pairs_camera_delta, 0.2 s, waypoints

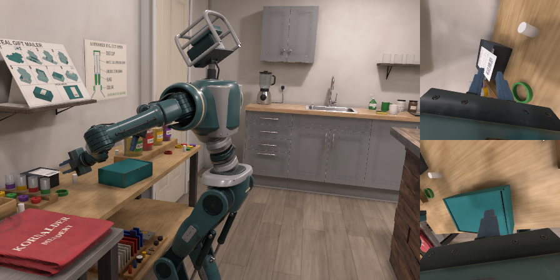R -403 45 1875, -26 96 -12, 36 21 91, 0. L -641 124 1591, -87 32 39, 37 93 7, 26. Base. Camera 574, 4 -98 -20

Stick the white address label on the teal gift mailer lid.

R: position x=+0 y=+0 z=+0 grip=+1 | L: position x=-26 y=+18 z=+8 rotation rx=+0.0 ry=-0.2 rz=-0.1 | base forward=+0 left=+0 turn_left=+0.0
